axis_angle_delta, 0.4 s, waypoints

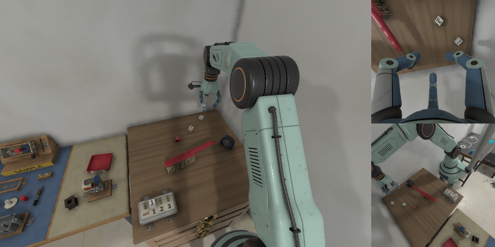R 602 -118 202, 1 0 -100, 73 -69 0, 58, tips 0 -37 146, 32 19 147, -32 19 147. Base. Camera 47 184 672, 68 -23 -70, -31 -95 0

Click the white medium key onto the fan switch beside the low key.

position: 5.0 -1.2 -4.6; rotation: -0.55 -0.50 -0.67 2.7; gripper: 4.2; thumb: 0.0 0.8 0.0; index: -0.7 -0.5 -0.1; middle: 0.8 -0.5 -0.1
base: 0.0 0.0 0.0
